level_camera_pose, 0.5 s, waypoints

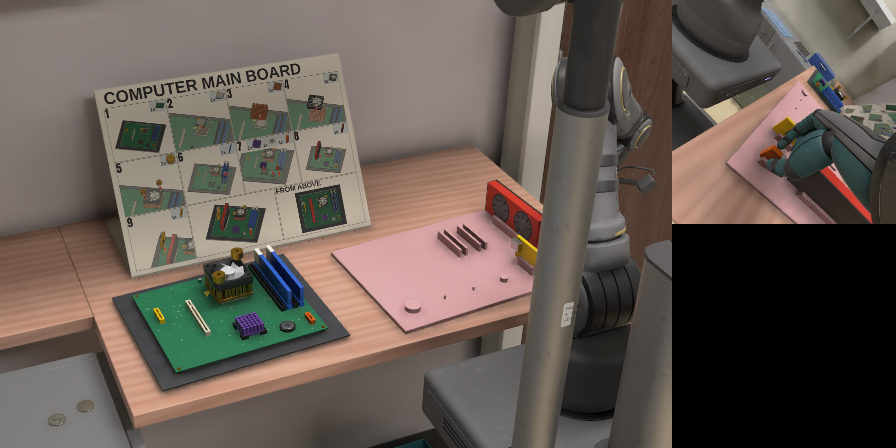R 370 919 1431, 0 100 -1, -88 -1 -47, 9, tips 13 24 104, 13 54 105, 5 37 62. Base. Camera 1831, 1 52 85, 100 -1 0
R593730608500600499412499453009t500500500i500500500m500500500 B500500500

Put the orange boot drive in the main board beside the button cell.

R593730608500600499412499453000t500509500i501492500
